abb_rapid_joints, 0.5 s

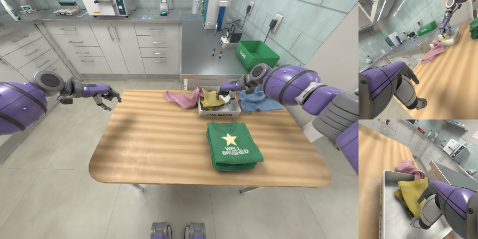R joints 98 38 -85 50 111 -48 -49, 655 -245 851, 1 0 -100, 67 74 1, 27, tips 15 19 124, 15 78 125, 6 44 74, -10 40 66. L joints 73 61 -49 80 102 -51 -38, 573 311 905, 7 -18 -98, -76 63 -17, 27, tips 15 -17 125, 15 -76 126, 6 -43 74, -10 -40 66. Torso joints 432. Base. Head 0 52. Camera 162 0 1308, 62 0 -78, 0 -100 0
T_ROB_R: MoveAbsJ [97.7,38.2,-84.6,50.2,110.6,-48.1,-49.2], vmax, fine, tool0;
T_ROB_R: g_MoveTo 27.2;
T_ROB_R: Set_thumb [14.9,18.5,124.1];
T_ROB_R: Set_index [15.1,77.8,125.2];
T_ROB_R: Set_middle [6.0,43.7,74.5];
T_ROB_R: Set_ring [-10.1,39.8,65.6];
T_ROB_L: MoveAbsJ [72.7,61.1,-48.5,80.1,102.0,-51.2,-38.2], vmax, fine, tool0;
T_ROB_L: g_MoveTo 27.4;
T_ROB_L: Set_thumb [15.2,-17.4,124.6];
T_ROB_L: Set_index [15.3,-76.3,125.6];
T_ROB_L: Set_middle [6.5,-43.2,74.4];
T_ROB_L: Set_ring [-9.8,-40.1,65.8];
Set_torso [431.9];
Set_base [0.0,0.0,0.0];
Set_head [-0.1,51.7];

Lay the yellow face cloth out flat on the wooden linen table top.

T_ROB_R: MoveAbsJ [100.4,43.2,-82.2,58.0,109.9,-49.2,-45.4], vmax, fine, tool0;
T_ROB_R: g_MoveTo 29.4;
T_ROB_R: Set_thumb [14.9,16.1,124.0];
T_ROB_R: Set_index [15.2,77.7,125.5];
T_ROB_R: Set_middle [6.0,43.7,74.6];
T_ROB_R: Set_ring [-10.2,39.9,65.0];
T_ROB_L: g_MoveTo 27.1;
T_ROB_L: Set_thumb [15.4,-17.2,124.6];
T_ROB_L: Set_index [15.3,-76.1,125.6];
T_ROB_L: Set_middle [6.4,-43.2,74.5];
T_ROB_L: Set_ring [-9.8,-40.1,65.9];
Set_base [-0.1,0.2,0.0];
